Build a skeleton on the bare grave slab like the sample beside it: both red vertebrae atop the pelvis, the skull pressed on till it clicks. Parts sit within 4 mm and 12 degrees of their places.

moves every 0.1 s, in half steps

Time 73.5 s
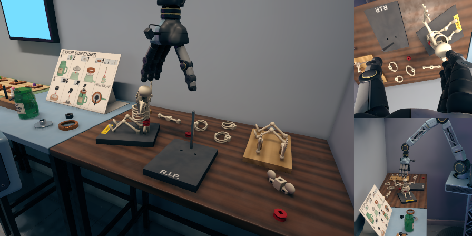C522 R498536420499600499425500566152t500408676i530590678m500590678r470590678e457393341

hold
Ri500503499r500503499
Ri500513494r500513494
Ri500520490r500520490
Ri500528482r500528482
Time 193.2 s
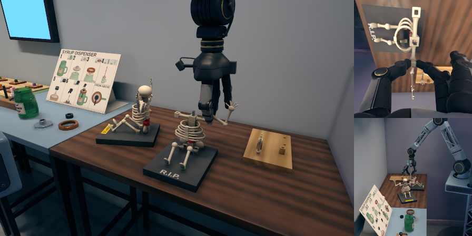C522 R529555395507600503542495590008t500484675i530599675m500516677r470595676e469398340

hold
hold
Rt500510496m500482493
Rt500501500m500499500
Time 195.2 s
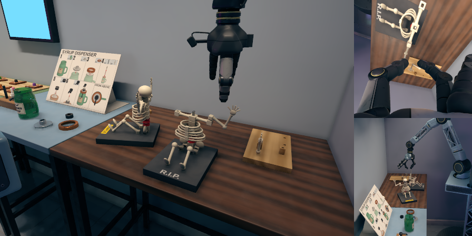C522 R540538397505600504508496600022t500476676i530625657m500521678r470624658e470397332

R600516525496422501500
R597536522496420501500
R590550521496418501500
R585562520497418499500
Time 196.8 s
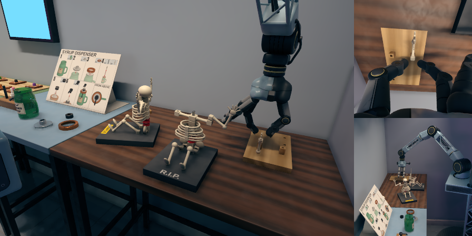C522 R575572406500600500409500542022t500476676i530624657m500521678r470624657e512436334

R500516500500502500500t500497500m500503500
R501530502
R501536502498502501500m500503500
R501532502
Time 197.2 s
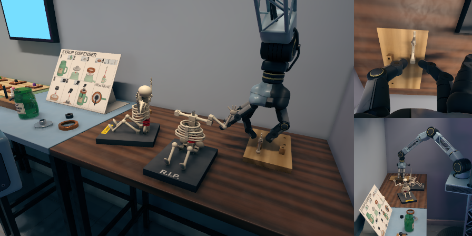C522 R575577406500600500410500543027t500474676i530624657m500524678r470624657e513438336

R500522500
R500514500
R500506500
hold
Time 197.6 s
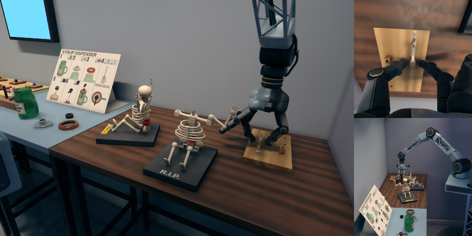C522 R575580406500600500410500544028t500473676i530624657m500524678r470624657e514440337

R500500500
hold
Rt500501500m500499500
Rt500505500m500495500
hold
Rt500505500m500495500
Rt500505500m500495500
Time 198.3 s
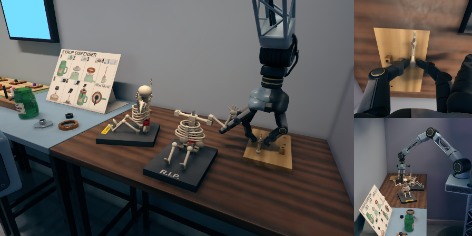C522 R575580406500600500410500544020t500477676i530624657m500521678r470624657e514440337

Rt500505500m500495500
Rt500505500m500495500
Rt500499500m500495500
Rt500504498m500494497
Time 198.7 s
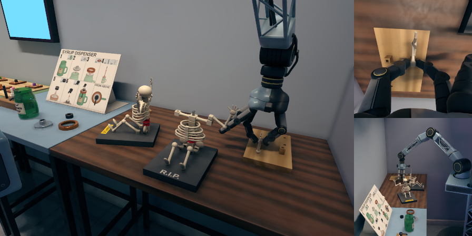C522 R575580406500600500410500544012t500481676i530624657m500516679r470624657e514440337

Rt500512495i500497503m500481491r500494505
Rt500521491i500493506m500471485r500493506
Rt500522490i500491508m500469484r500492506
R500498500t500522490i500492507r500492506
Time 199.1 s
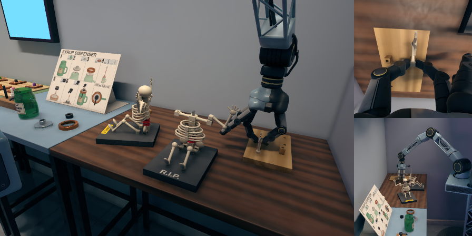C522 R575580406500600500410500544009t500482675i530619662m500514677r470618662e514440337

R500488500i500492506m500469483r500492506
R500474500500502500500i500493505r500492505
R496452500500506500500i500494504m500468483r500492505
R489434500500514500500i500494504r500492505
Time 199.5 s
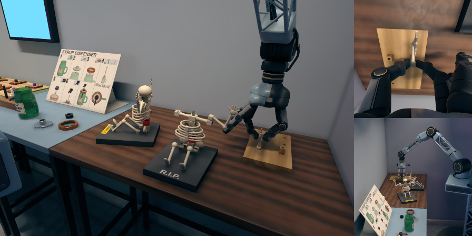C522 R575575406500600500411500545008t500483675i530610669m500514677r470608669e512437336

R472418500500528500500i500495503r500492505
R449416501498542501500i500496503r500492505
R422426505497558503500i500497502r500492504
R403442506497570503500
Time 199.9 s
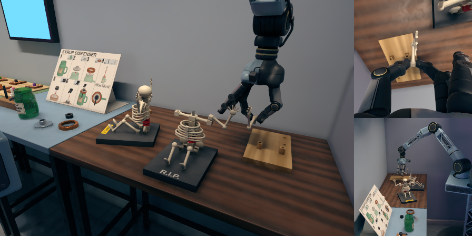C522 R565558406500600499428500569008t500483675i530606672m500514677r470599674e501423336

R396456504497576503500i500501499
R392462504498580505500r500497501
R390464504498580505500i500501499
R390466504498580505500i500498501
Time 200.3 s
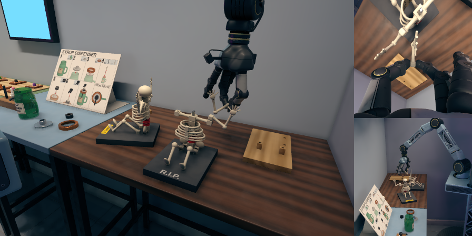C522 R546551407498600499470501595008t500483675i530606672m500514677r470595676e484408340

R386466504500578506500
R386466504500574506500i500496502
R393476501500562504500
R409490503500544504500
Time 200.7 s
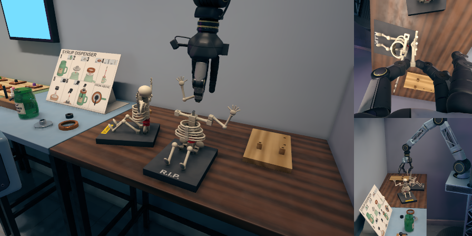C522 R522544408495600501525501597008t500483675i530602673m500514677r470594676e466397341

R436508501500528504500i500497501
R462520502500516504500
R483522500499508503500i500497501
R494514500i500496502
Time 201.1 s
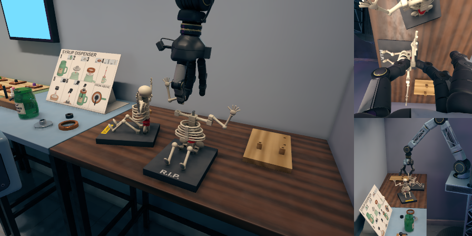C522 R509546409493600501543502590008t500483675i530599675m500514677r470594676e462396342

hold
hold
hold
hold
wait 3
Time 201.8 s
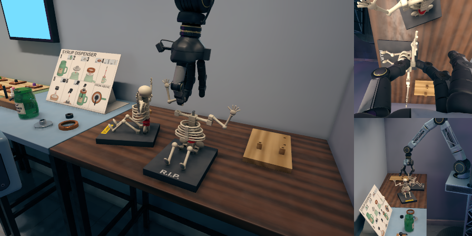C522 R509547409493600501543502590008t500483675i530595676m500514677r470594676e463396343

R486506492506502498500
R475512484509502496500
R477514485
R492516495504500499500
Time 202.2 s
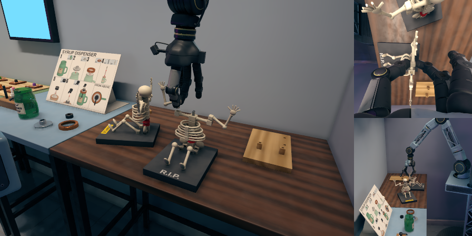C522 R506549406495600506544497590008t500483675i530595676m500514677r470594676e461394340

R500520500
R500518500
R500514500
R500514500
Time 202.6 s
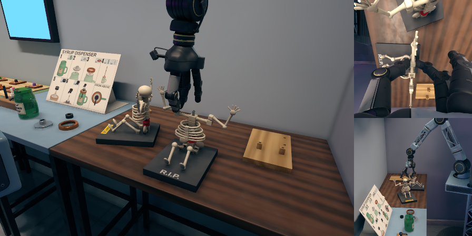C522 R506552407495600506544497590008t500483675i530595676m500514677r470594676e463396342

R500510500
hold
hold
R500506500
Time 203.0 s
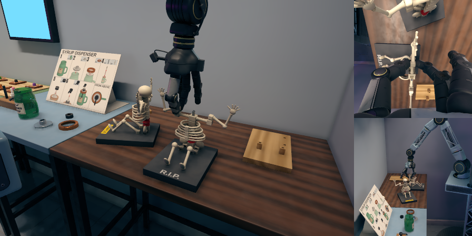C522 R506554407495600506544497590008t500483675i530595676m500514677r470594676e463396342

R500512500
R500510500
hold
hold
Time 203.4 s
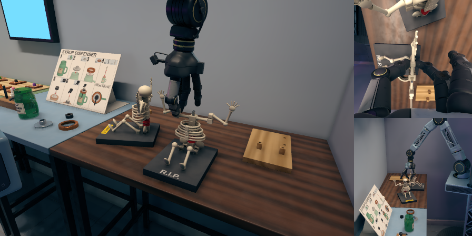C522 R506556407495600506544497590008t500483675i530595676m500514677r470594676e464397343

Rt500516493m500476488
Rt500505498m500491497
Rt500499500m500500501
Rm500501500
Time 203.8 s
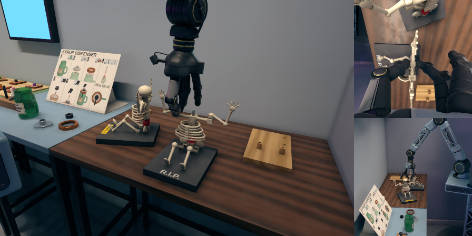C522 R506555407495600506544497590010t500482675i530595676m500516678r470594676e464397343

Rt500499500
Rm500500499
Rt500497500m500502499
Rt500496499m500503499
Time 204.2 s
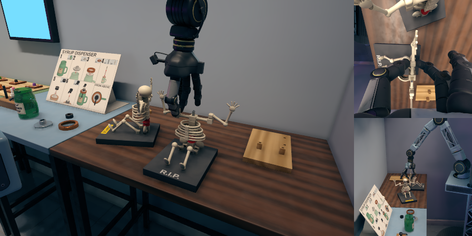C522 R506555407495600506544497590014t500480675i530595676m500517678r470594676e464397343

hold
Rt500498500i500510495m500503500r500510495
R500498500t500499501i500517491m500502501r500519489
R500486500t500499501i500522486r500520489
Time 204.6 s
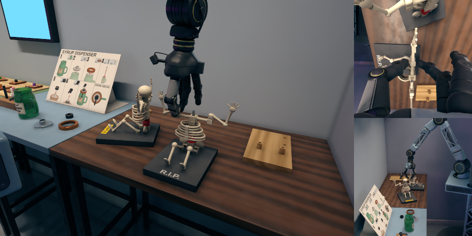C522 R506555407495600506544497590020t500477675i530603673m500520677r470602672e464397343

R500470500500502500500i500519487m500501501r500519487
R499442498500508500500i500513490r500512491
R497418497500516500500i500508493r500509493
R494402502500526500500i500504496
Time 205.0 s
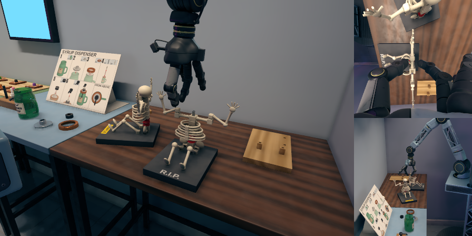C522 R506547407495600507547496588022t500476675i530622660m500521678r470620661e457392338

R489402511498532501500r500503497
R482416531498536501500
R472434554498538501500i500503497r500501499
R460460578498544501500i500503497r500505496
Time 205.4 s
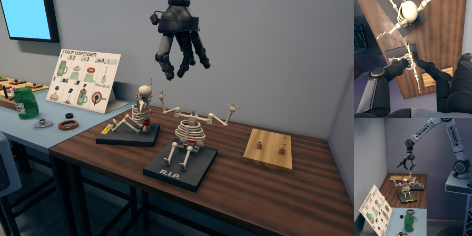C522 R503528411497600507567496574022t500476675i530619662m500521678r470621660e446387335

R451484594498552501500i500503497r500505496
R448498602498556501500i500503497
R449504599498558501500i500503497
R451504599500560500500i500503497e494520560
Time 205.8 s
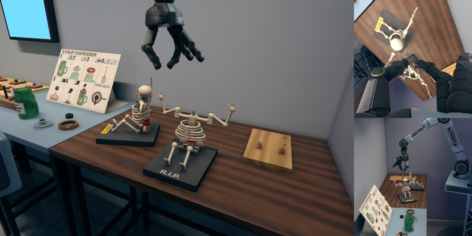C522 R493524430500600506590498544022t500476675i530617664m500521678r470624657e443390346

R451506599500562500500i500504496e492524561
R449504599501564502500
R447504600499566503500i500506495
R448504602499568503500
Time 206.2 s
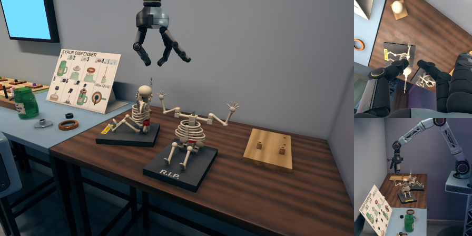C522 R481525454501600504600499493022t500476675i530616665m500521678r470624658e440395360

R445508607498570501500
R444508610500570500500i500505496
R445510607501566502500i500505496
R451518599501560502500i500505496
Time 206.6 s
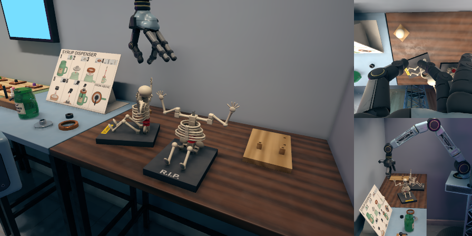C522 R470527476502600501584499446022t500476675i530620661m500521678r470624658e434405378

R459536582501554502500i500505496
R468558566501548502500
R479584545501546502500
R490604530503544501500i500502498
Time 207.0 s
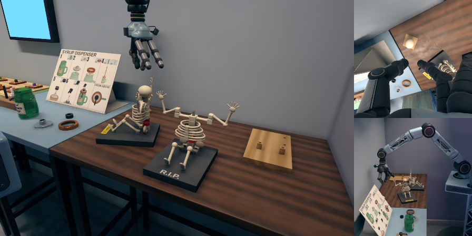C522 R463538491501600499559499419022t500476675i530623659m500521678r470624658e429416393

R501612519503540501500
R506608515503532501500
R509592512503524501500
R505572509501516502500
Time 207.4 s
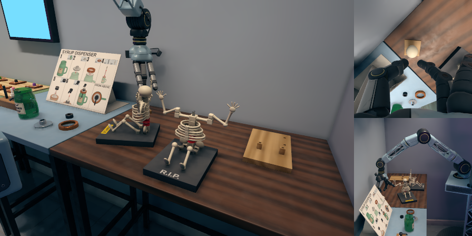C522 R463561495500600500537500407022t500476675i530623659m500521678r470624658e429428403

R504546505
R503526503502502499500
R502510499
hold
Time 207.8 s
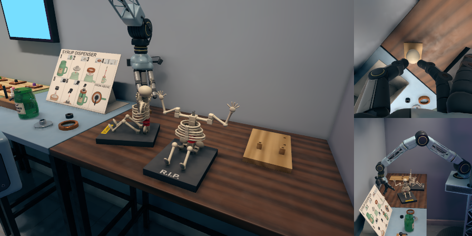C522 R464568495500600500534500406022t500476675i530623659m500521678r470624658e430432406

hold
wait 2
Rt500497500m500503500
Rt500493500m500506500
Rt500490500m500510500
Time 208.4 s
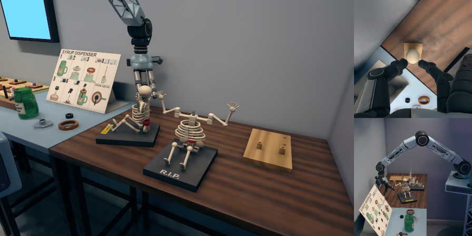C522 R464568495500600500534500406029t500473676i530623659m500525678r470624658e430432406

Rt500489500m500511500
Rt500488500m500512500
Rt500489500m500510500
Rm500507500
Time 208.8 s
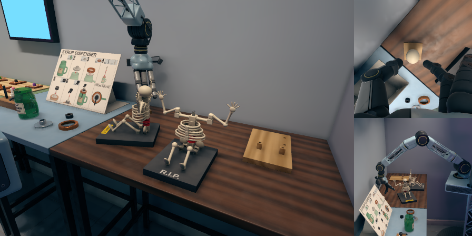C522 R464568495500600500534500406054t500460676i530623659m500538678r470624658e430432406

hold
hold
hold
R500506500
R498522501500498500500
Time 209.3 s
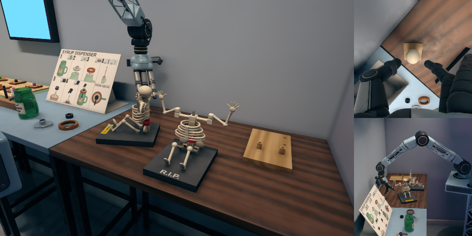C522 R464569495500600500534500406059t500458676i530623659m500540678r470624658e430432406

R498538501
R500546500498498501500e512524515
R499542498
R500530500
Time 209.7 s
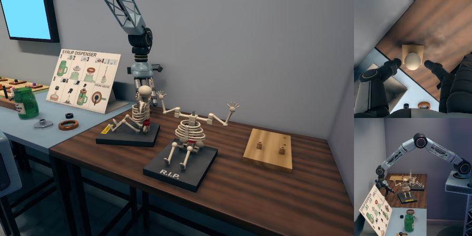C522 R463577495500600499535499406059t500458676i530623659m500540678r470624658e431437409

R498518501
hold
hold
hold
hold
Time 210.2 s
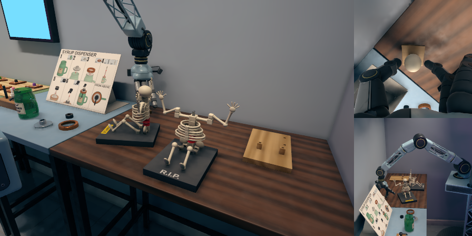C522 R463579496500600500535500406059t500458676i530623659m500540678r470624658e432438410

Rt500502500i500502498m500497500r500501499
Rt500505500m500495500
Rm500495500
Rt500505500m500495500
Rt500505500m500495500
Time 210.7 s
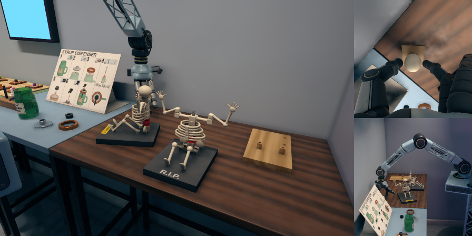C522 R463579496500600500535500406050t500462676i530622659m500535678r470623659e431438410

Rt500505500m500495500
Rt500505500m500495500
Rt500505500m500495500
Rt500504499i500502498m500492498r500501499
Rt500511497i500499501m500481494r500498502
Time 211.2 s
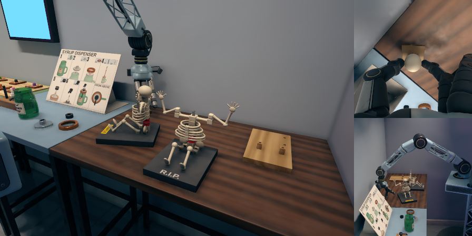C522 R463579496500600500535500406042t500466676i530622660m500531678r470622659e431438410

Rt500518494i500495504m500471489r500494505
Rt500519494i500492506m500471489r500491507
R499496498t500520494i500491507m500471490r500491507
R499486498i500492506r500494505
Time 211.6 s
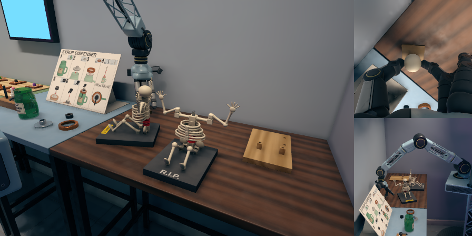C522 R463579495500600500535500406039t500467676i530614666m500529677r470611668e431438410

R500470500i500492505m500472490r500497502
R501448497
R500424496i500496503r500498501
R499398492i500494504r500497502
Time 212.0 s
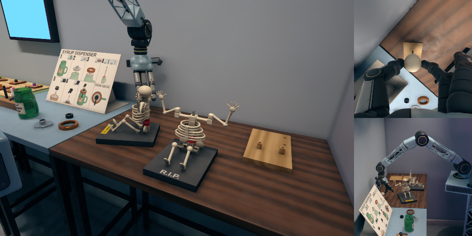C522 R463566495500600500535500406039t500467676i530607671m500529677r470608670e430432406

R501382487500498500500
R511380474500494500500i500501499r500496502
R522388457500492500500r500498501
R534402439498488501500
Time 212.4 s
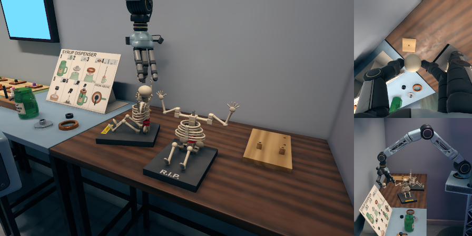C522 R465545490500600501538501408039t500467676i530601675m500529677r470604672e429418395

R542414426498484501500r500497501
R548424413498480501500e523438420
R552428407498478501500e521440417
R551428405498476501500r500495502e517444418
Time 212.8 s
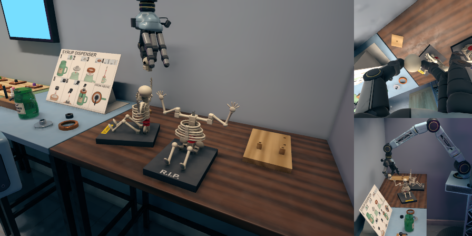C522 R475528473500600501551501414039t500467676i530603674m500529677r470601673e432404378

R549432406498476501500
R551438405497474499500r500495502
R553450404497474499500
R554470402498474501500
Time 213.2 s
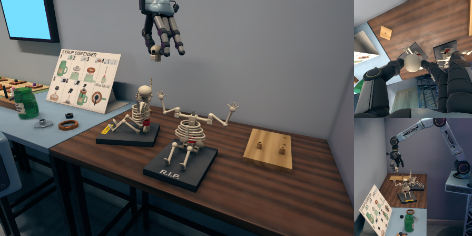C522 R485515453500600500566500425039t500467676i530603674m500529677r470596675e434394361

R555496399498474501500
R556522396498474501500
R556542396498476501500
R555554399498476501500
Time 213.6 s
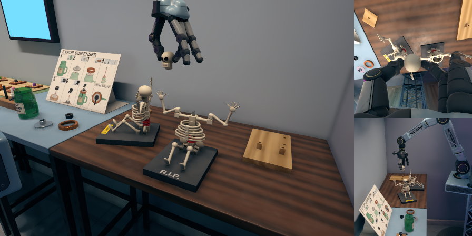C522 R498519428499600500580501440039t500467676i530603674m500529677r470596676e437390350

R554558402497478499500
R552560402499480498500
R550558408499482498500
R545552416500486500500
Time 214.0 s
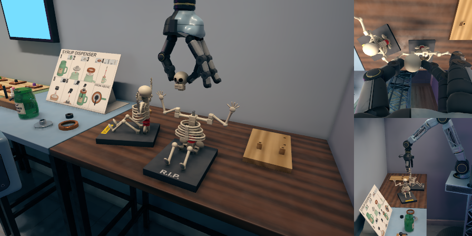C522 R507530410499600500587500451039t500467676i530603674m500529677r470596676e443390346

R538546432500490500500
R527538453
R516528470497498499500
R509518484
